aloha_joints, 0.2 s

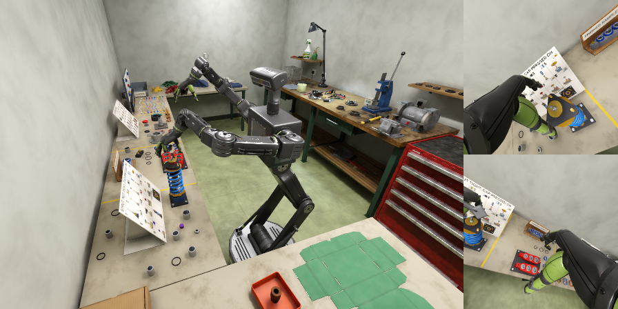R joints 143 69 -97 106 -88 102 -135, 400 -361 523, 0 0 -100, 98 -20 0, 96, tips 15 -13 123, 24 106 124, 6 106 125, -10 41 66, -22 39 60. L joints 99 -3 -86 71 62 -85 73, 554 -116 331, 1 1 -100, -100 3 -1, 96, tips 15 9 124, 24 -102 125, 7 -103 125, -10 -41 66, -22 -39 60. Torso joints 462. Base. Camera 607 951 929, -30 -80 -51, -94 35 0
[1.733, -0.060, -1.501, 1.237, 1.077, -1.486, 1.268, 1.00, 0.015, 0.009, 0.124, 0.024, -0.102, 0.125, 0.007, -0.103, 0.125, -0.010, -0.041, 0.066, -0.022, -0.039, 0.060, 2.504, 1.210, -1.687, 1.854, -1.528, 1.773, -2.349, 1.00, 0.015, -0.013, 0.123, 0.024, 0.106, 0.124, 0.006, 0.106, 0.125, -0.010, 0.041, 0.066, -0.022, 0.039, 0.060, 0.462, 0.000, 0.000, 0.000]

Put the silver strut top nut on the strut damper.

[1.724, 0.057, -1.513, 1.383, 1.077, -1.489, 1.300, 0.76, 0.015, -0.004, 0.125, 0.024, -0.091, 0.125, 0.007, -0.091, 0.125, -0.010, -0.041, 0.066, -0.021, -0.039, 0.060, 2.504, 1.208, -1.687, 1.853, -1.527, 1.774, -2.347, 1.00, 0.015, -0.013, 0.123, 0.024, 0.106, 0.124, 0.006, 0.106, 0.125, -0.010, 0.041, 0.066, -0.021, 0.039, 0.060, 0.462, 0.000, 0.000, 0.000]
